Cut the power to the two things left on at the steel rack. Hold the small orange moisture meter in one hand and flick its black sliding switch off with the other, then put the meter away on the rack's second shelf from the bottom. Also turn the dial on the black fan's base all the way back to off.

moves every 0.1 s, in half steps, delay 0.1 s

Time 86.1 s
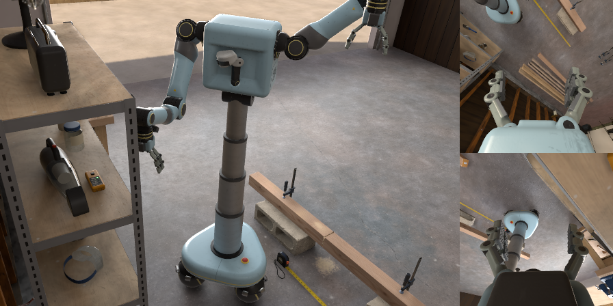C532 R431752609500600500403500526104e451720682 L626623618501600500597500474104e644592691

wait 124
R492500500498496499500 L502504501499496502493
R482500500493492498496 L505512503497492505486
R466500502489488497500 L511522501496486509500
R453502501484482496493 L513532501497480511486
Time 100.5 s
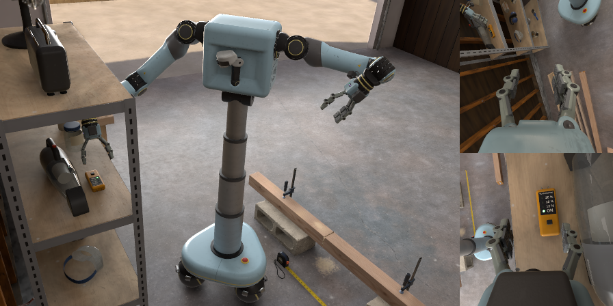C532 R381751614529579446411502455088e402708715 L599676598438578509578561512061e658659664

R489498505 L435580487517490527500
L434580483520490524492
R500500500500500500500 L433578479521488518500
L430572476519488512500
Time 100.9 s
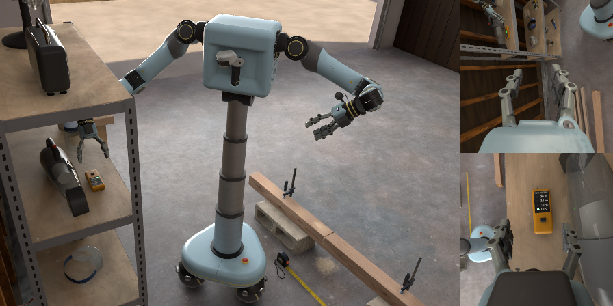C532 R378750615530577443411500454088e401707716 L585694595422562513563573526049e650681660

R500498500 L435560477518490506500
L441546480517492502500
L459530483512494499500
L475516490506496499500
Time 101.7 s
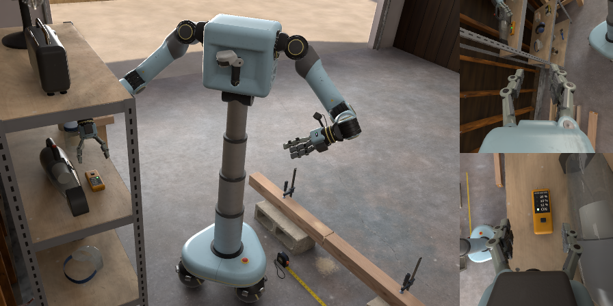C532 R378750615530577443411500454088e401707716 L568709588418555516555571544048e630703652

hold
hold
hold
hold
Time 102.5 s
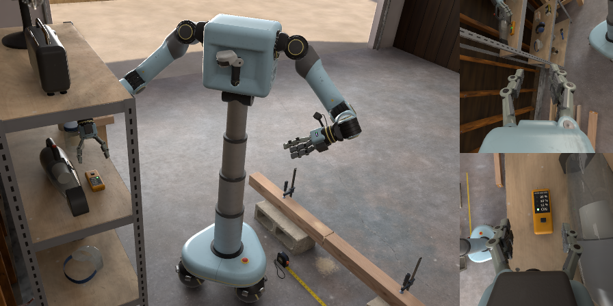C532 R378750615530577443411500454088e401707716 L568709588418555516555571543048e630702653

hold
hold
hold
hold
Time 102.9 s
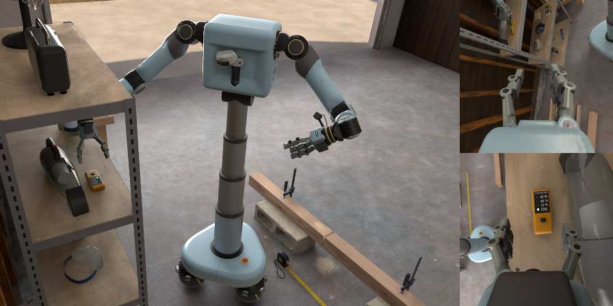C532 R378750615530577443411500454088e401707716 L568709588418555516555571543048e630702653

hold
hold
hold
hold
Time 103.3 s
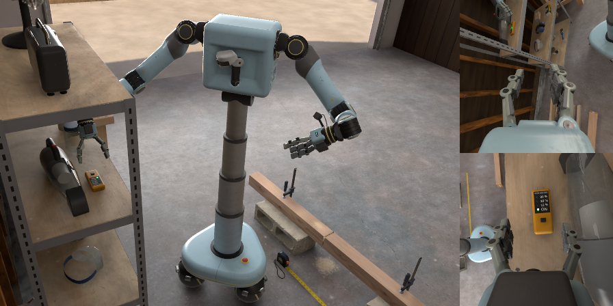C532 R378750615530577443411500454088e401707716 L568709588418555516555571543048e630702653

hold
hold
hold
hold
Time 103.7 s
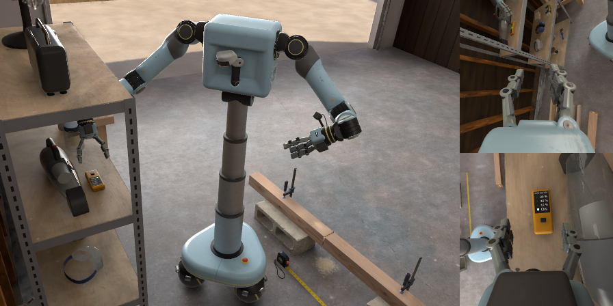C532 R378750615530577443411500454088e401707716 L568709588418555516555571543048e630702653

hold
hold
hold
hold
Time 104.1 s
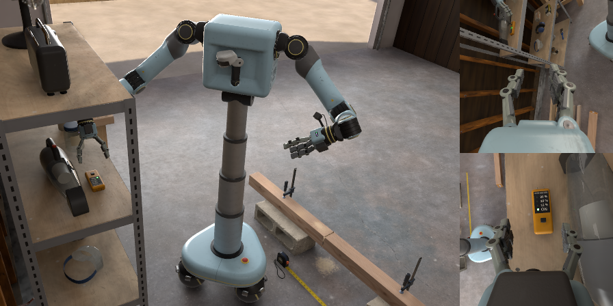C532 R378750615530577443411500454088e401707716 L568709588418555516555571543048e630702653

R499506496
R498514492500498500500
R496524484
R495532479
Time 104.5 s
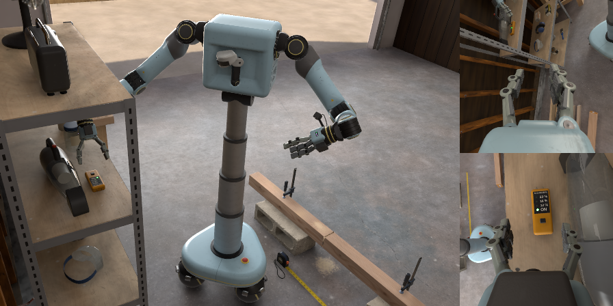C532 R378751614530577443412500453088e402707714 L568709588418555516555571543048e630702653

R495538481
R494540485
R498536492
R500526498
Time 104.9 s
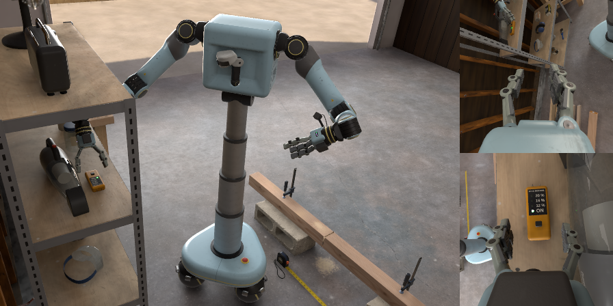C532 R377759610531577444412500453088e405708707 L568709588418555516555571543048e630702653

R500518500
R498510500
hold
R500502502
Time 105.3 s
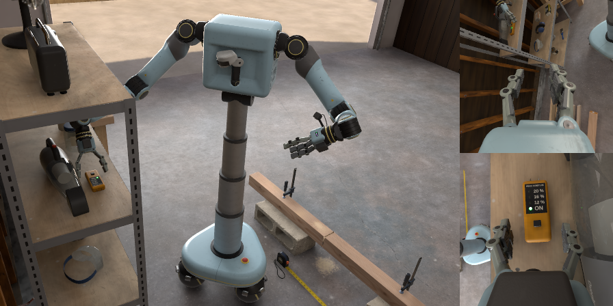C532 R377764609531577443412500453088e406709705 L568709588418555516555571543048e630702653

R500500502500500500460
R500500500500500500460
R500498500500500500460
R500498500500500500460
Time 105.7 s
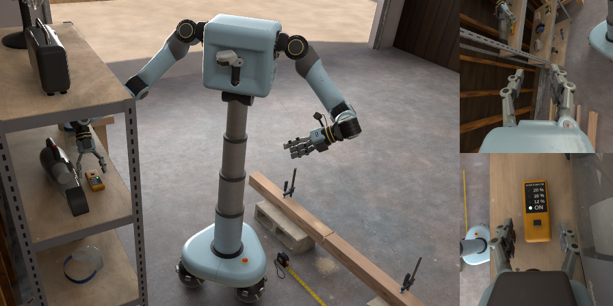C532 R377764609530577443412500453074e406709705 L568709588418555516555571543048e630702653

R500498502500500500460
R500500502500500500490
R500498502500500500490
R503492503500500500490
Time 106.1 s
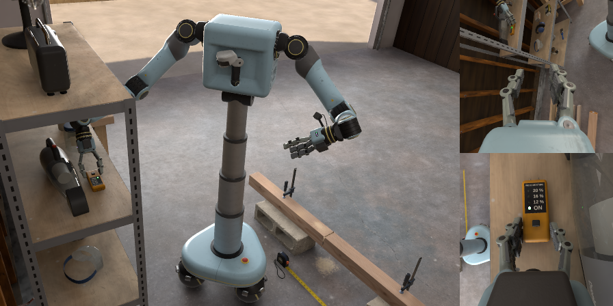C532 R377764609530577443412500453051e406709705 L568709588418555516555571543048e630702653

R503484505
R506474509
R509466510
R508468508
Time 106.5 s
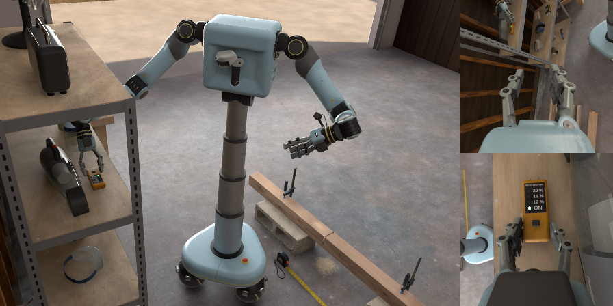C532 R377761610530577444412500453051e405709708 L568709588418555516555571543048e630702653

R506478507
hold
R500496502
hold
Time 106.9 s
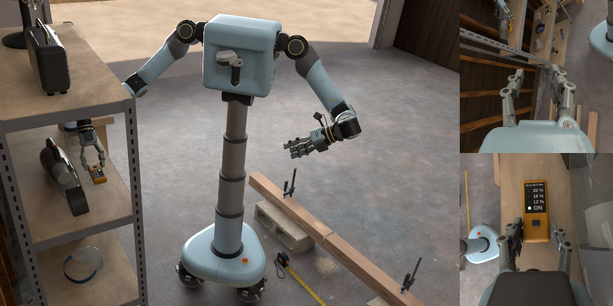C532 R378757612530577444412500453051e404709711 L568709588418555516555571543048e630702653

hold
hold
hold
hold
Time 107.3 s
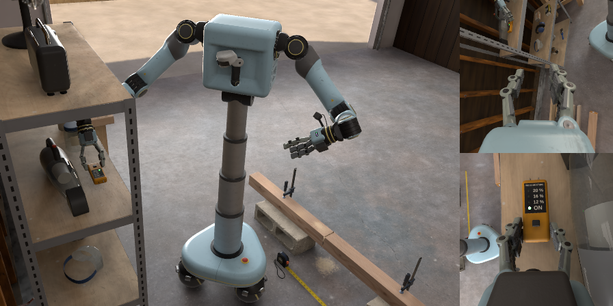C532 R378757612530577444412500453051e404709711 L568709588418555516555571543048e630702653

R512498497498498500500 L489502499502500500494
R528496495498496500500 L475506498506500500488
R551496489498494500500 L454512497510500500500
R570496485498492500500 L433518496514500499494
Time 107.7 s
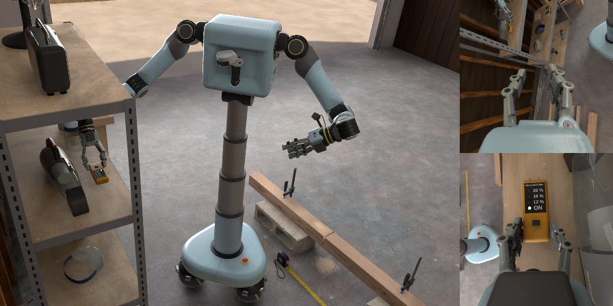C532 R381756611531577444412499452051e405710711 L565710588418554517555570545036e627704651

R590498482498490500500 L414524493518502498500
R602498479496488501500 L403526491520502497494
R606500480497488503500 L399524492521502495500
R609502481497490503500 L400522496521502495494
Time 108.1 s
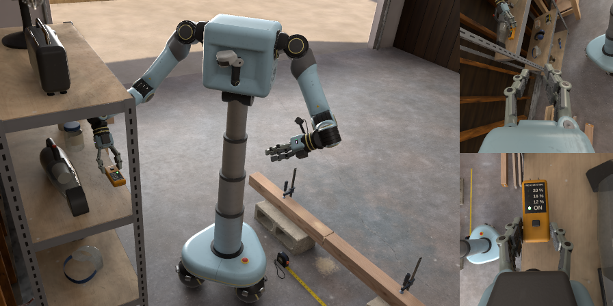C532 R399756607533576445416497446051e412716712 L548715586419553525557563553025e608711645

R609500483494490501500 L400522496521500495500
R608500486494490501500 L399522498521500493494
R608500488496492501500 L399520498521500493500
R609502490496492501500 L399520500520500491486
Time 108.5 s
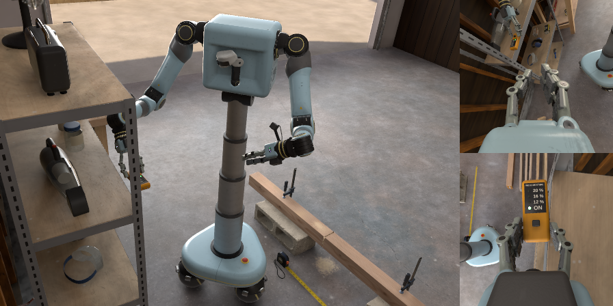C532 R422757603535576445420493440051e426724710 L526720585421551534560551562014e585713640

R609500490496492501500 L400518504520500489500
R609496491496492501500 L399514509521502486500
R607490492494492501500 L399512515521504485500
R603482493494494500500 L401510518521506485500
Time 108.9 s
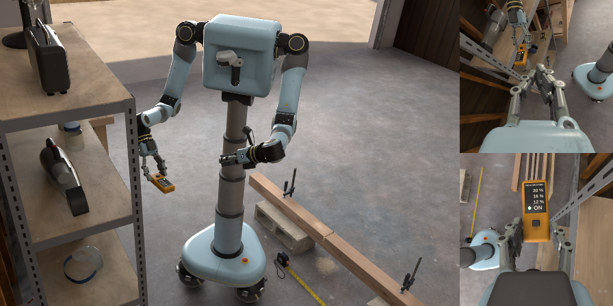C532 R446757601537575445424491436051e445730708 L504725586425550544564536568000e566708636

R594476495493494498500 L410512520520506483500
R578472497493496498500 L421514522517506484500
R555476499495496497500 L437522520511504487500
R533482500497498497500 L455530517508502490500
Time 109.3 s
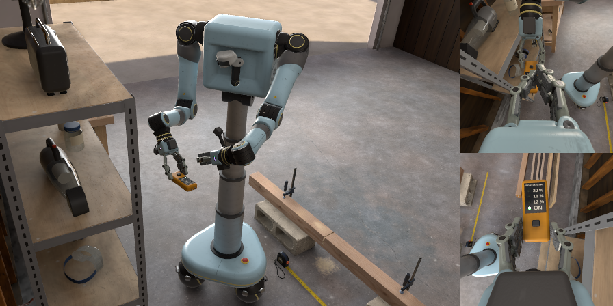C532 R466752599539572443426488434051e464732706 L484728590434551556571517568000e550697632

R515490501 L474534511
R504496501 L487534505
L492526502
L497516503
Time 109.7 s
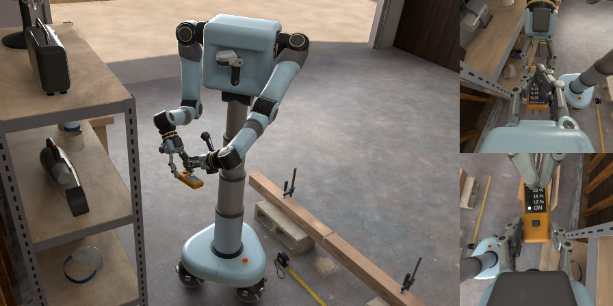C532 R470750599540571443427488433051e468732706 L477735593437552558572511568000e545691630

hold
hold
hold
L500500500
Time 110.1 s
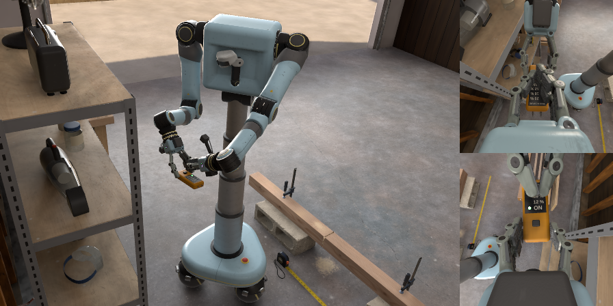C532 R470750599541571443427488433051e468732706 L477737593437552558572511568000e545691630

hold
hold
hold
hold
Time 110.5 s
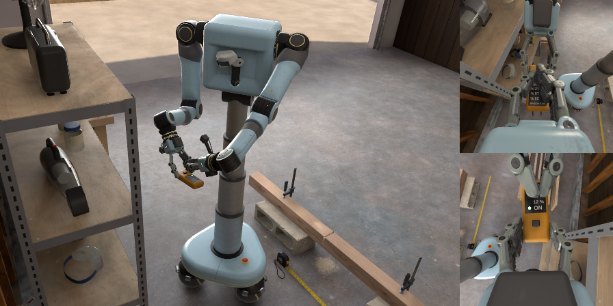C532 R470750599540571443427488433051e468732706 L477737593437552558572511568000e545691630

hold
hold
hold
hold
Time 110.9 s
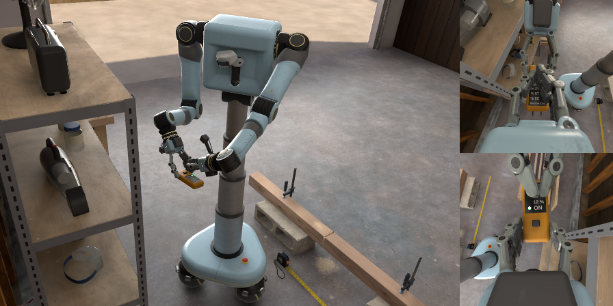C532 R470750599540571443427488433051e468732706 L477737593437552558572511568000e545691630

hold
L497504503
L493512506
L489518507
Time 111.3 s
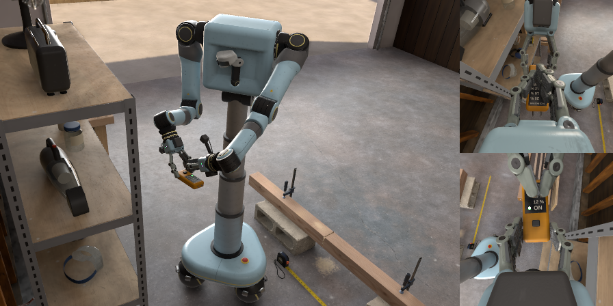C532 R470750599540571443427488433051e468732706 L476737593437552558572511568000e545691630

L487522507
L488524509
L488520509e491468488
L488514511e493484496
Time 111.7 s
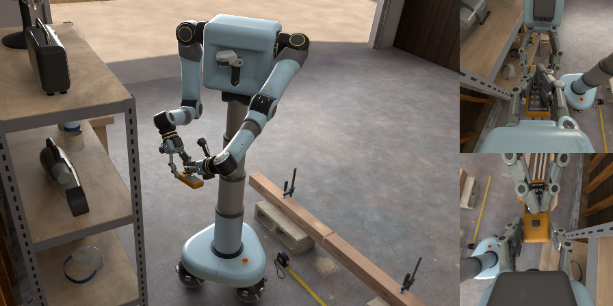C532 R470750599540571443427488433051e468732706 L474742595437552558572511568000e543687629

L488506511e494512510
L487506514
L487502514
L485502516
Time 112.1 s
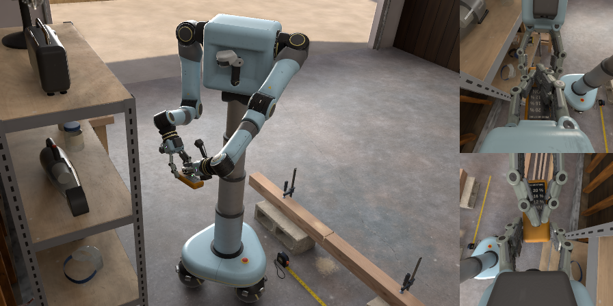C532 R470750599540571443427488433051e468732706 L471744597437552558572511568000e542687630

L484502518
L484502518
L484502518
hold
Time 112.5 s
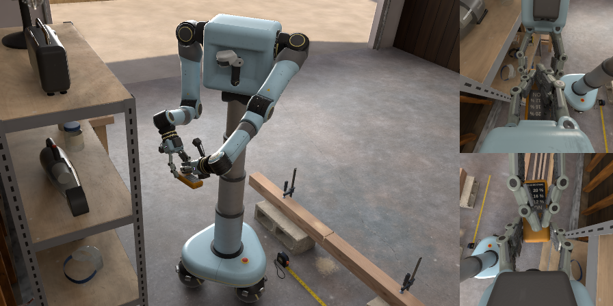C532 R470751600540572443426488433051e468732706 L469745599437553558572511568000e541691632

hold
hold
hold
hold
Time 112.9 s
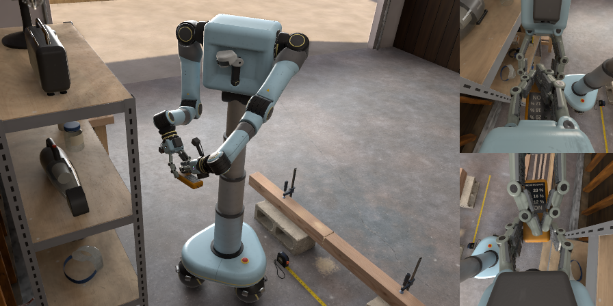C532 R470751600540572443427488433051e468732706 L469745599437553557572511568000e541691633

hold
hold
hold
hold
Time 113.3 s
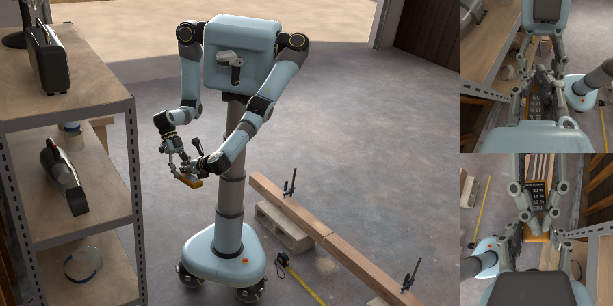C532 R470751600540572443427488433051e468732706 L469745599437553557572511568000e541691633

hold
hold
hold
hold
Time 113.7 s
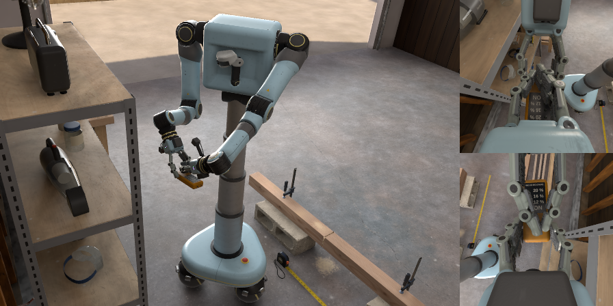C532 R470751600540572443427488433051e468732706 L469745599437553557572511568000e541691633

hold
hold
hold
hold
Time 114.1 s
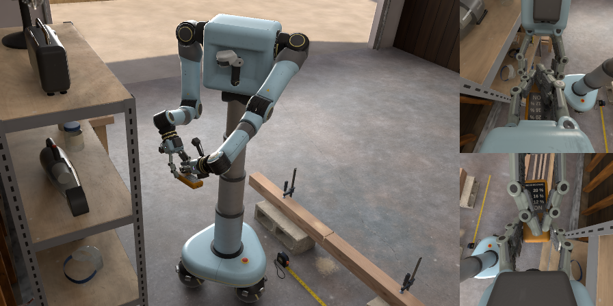C532 R470751600540572443427488433051e468732706 L469745599437553557572511568000e541691633

hold
hold
hold
hold
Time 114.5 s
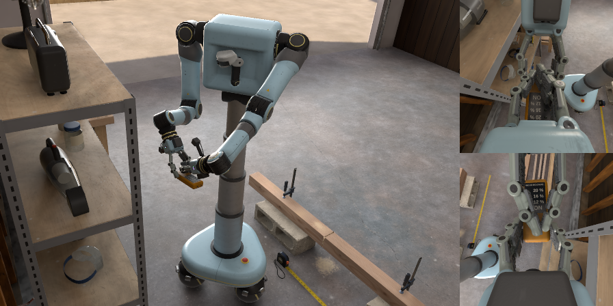C532 R470751600540572443427488433051e468732706 L469745599437553557572511568000e541691633

hold
hold
hold
hold
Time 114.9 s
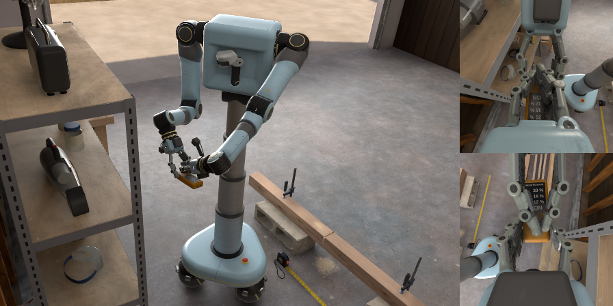C532 R470751600540572443427488433051e468732706 L469745599437553557572511568000e541691633

L497500505
L500498502
R502496500 L509490496
R497500505 L516482490
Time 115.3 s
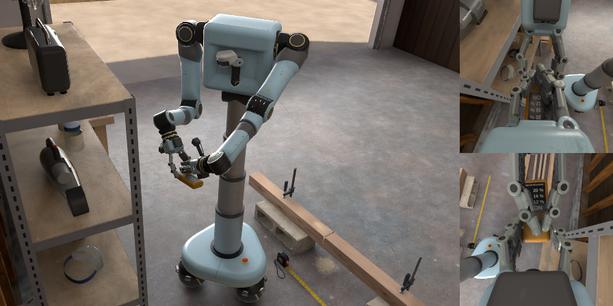C532 R470751600540571443427488433051e468732706 L469745599437552558572511568000e541691633

R487508514 L521476485
R482514519 L522474482
R482512519 L517478487
R487508515 L510484491
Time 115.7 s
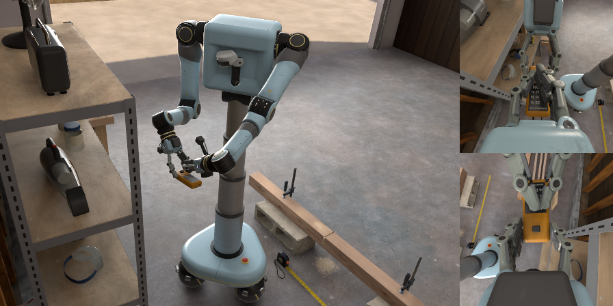C532 R468752602541571443427488433051e465732709 L473740596437552558572511568000e543692632

R494500508 L505492497
R499494502
L502500501
hold
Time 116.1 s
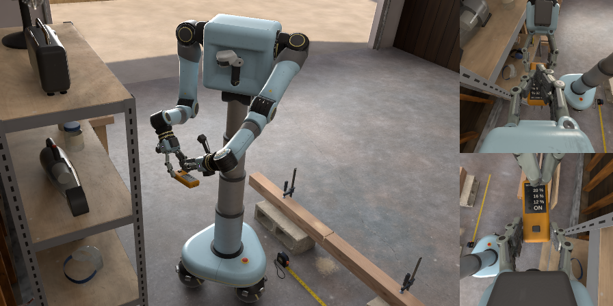C532 R466753604541571443427488433051e463733711 L474738594437552558572511568000e544691631

hold
hold
hold
R500502500 L500502500
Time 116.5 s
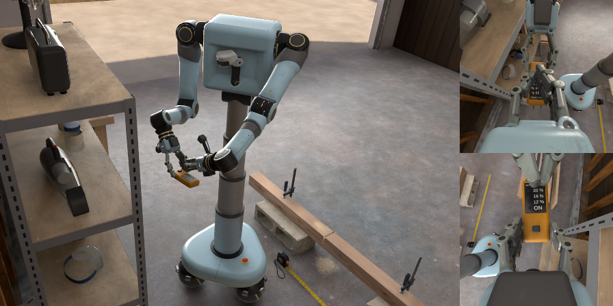C532 R466753604540571443427488433051e463733711 L474738595437552558572511568000e544691631

R500510500e498510500 L500510500e500510500
R500518502e498522500 L500518502e500522500
R500526502e498530500 L500528502e500532502
R500532500e498536500 L500534500e500536500
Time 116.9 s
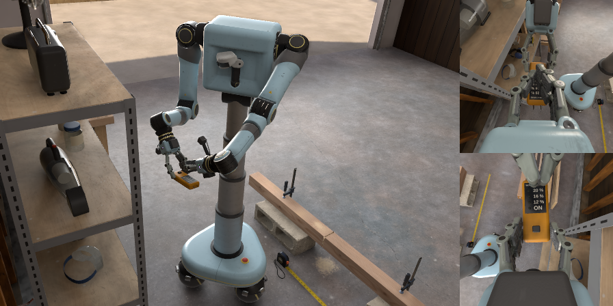C532 R466755604541571443427488433051e463735711 L474741595437552558572511568000e544693631

R500540500e498542500 L500542500e500540498
R500548502e499544502 L500548500e500540498
R500552502e499544504 L500552502e499538496
R500548502e499542502 L500548502e500538498
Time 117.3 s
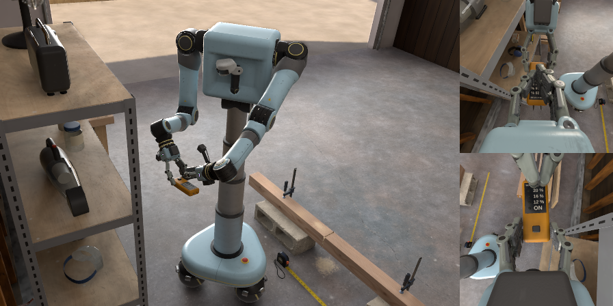C532 R466764603541571443427488433051e463743711 L474750595437552558572511568000e544701631

R500538502e498540500 L500538500e500540500
R500536500e500540500 L500536500e500542500
R500538500e500540500 L500540500e500542500
R500538500e500542500 L500540500e500544500
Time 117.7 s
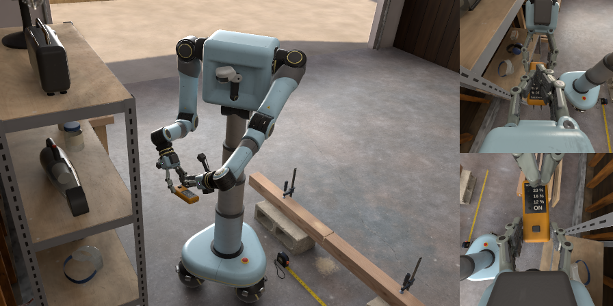C532 R466774604540571443427488433051e463752711 L474759595437552558572511568000e544710631

R500540502e498542500 L500540500e500544500
R500542502e498542500 L500542502e500544500
R500540502e500542500 L500540502e500544500
R500538500e500542500 L500538500e500546502
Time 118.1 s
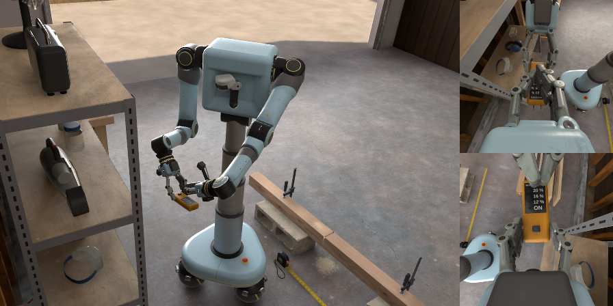C532 R466783604541571443427488433051e463761711 L474768595437552558572511568000e544719631

R500540500e500542500 L500542500e500544500
R502540501e500542500 L500542502e500546500
R500538502e500542500 L500538502e500546502
R500540502e498542500 L500540502e500544500
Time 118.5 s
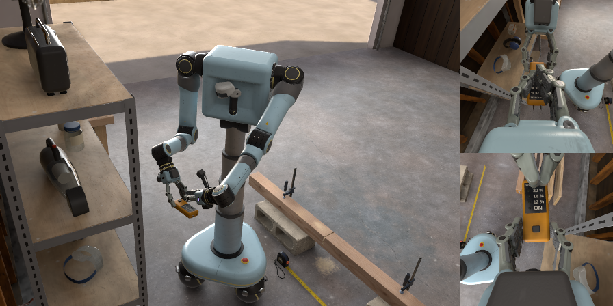C532 R466792604541571443427488433051e463770711 L474777595437552558572511568000e544729631

R500540500e498542500 L500542502e500544500
R500538500e498542499 L500538500e500546502
R500538500e498542499 L500538500e500546500
R500540502e498542500 L500542502e500546500
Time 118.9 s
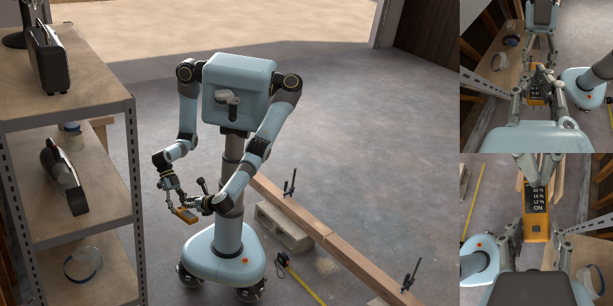C532 R466801604541571443427488433051e463779711 L474786595437552558572511568000e544739631

R500540502e498542500 L500542502e500546500
R500538502e500542500 L500540502e500546500
R500538500e500542498 L500538500e500546500
R500538500e500542498 L500538500e500548502
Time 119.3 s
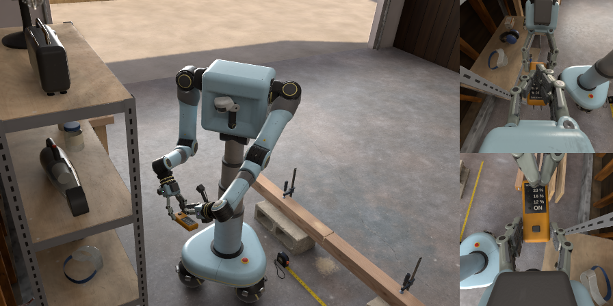C532 R466810604541571443427488433051e463788711 L474795595437552558572511568000e544749631

R500538500e500542498 L500538500e500548502
R500538502e500542500 L500540502e500548502
R500538502e500542500 L500538502e500548502
R500538502e500542498 L500538502e500548502
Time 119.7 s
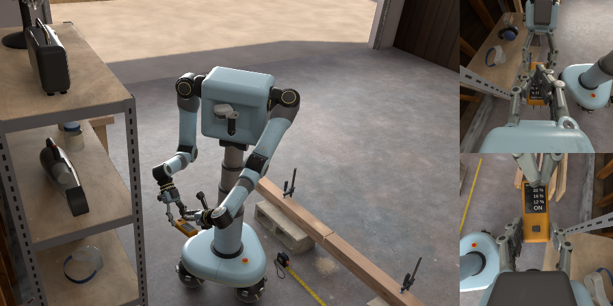C532 R466818604540571443427488433051e463797711 L474804595437552558572511568000e544759632

R500534500e500542498 L500534500e499550502
R502526500e499542494 L500528500e499552504
R502518500e499532496 L500518500e499540502
R500508500e498516499 L500510502e500518500
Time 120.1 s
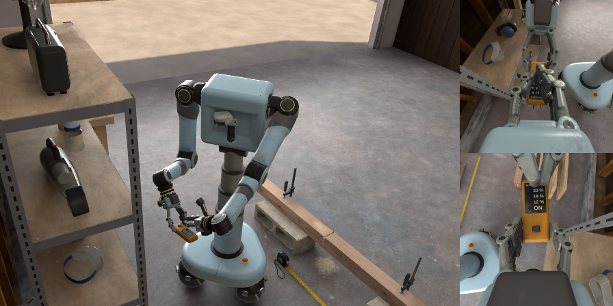C532 R466826604541571443427488433051e463806711 L474811594437552558572511568000e544770632

L500502502
L500500502
hold
hold
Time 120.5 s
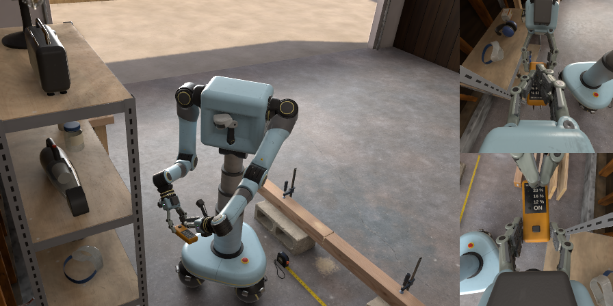C532 R466827603540571442427488433051e463808710 L474812595437552558572511568000e543772633

hold
hold
hold
hold
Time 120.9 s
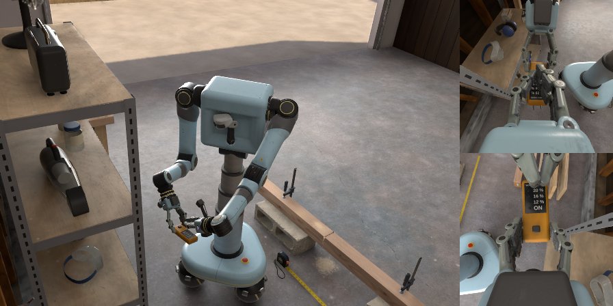C532 R466827603540571443427488433051e463808710 L474812595437552558572511568000e544772633

hold
hold
hold
hold
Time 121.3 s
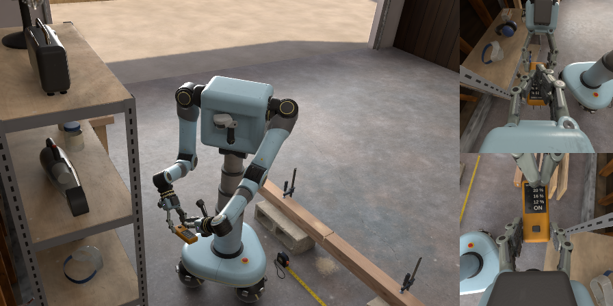C532 R466827603540571443427488433051e463808710 L474812595437552558572511568000e544772633

hold
hold
hold
hold
